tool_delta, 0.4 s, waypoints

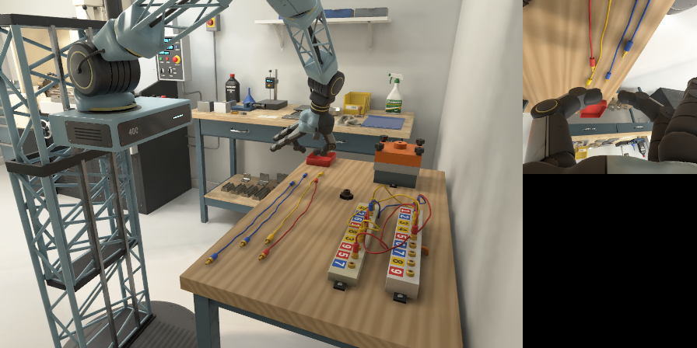R 168 355 1179, -9 92 38, -98 -15 13, 24, tips 0 -24 158, 30 125 156, 0 23 160, -30 125 157. Base. Camera 1350, 0 35 94, 100 0 0

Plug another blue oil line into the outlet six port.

R459508569498482500499t500500500i500500500m500500500r500500500 B500500500
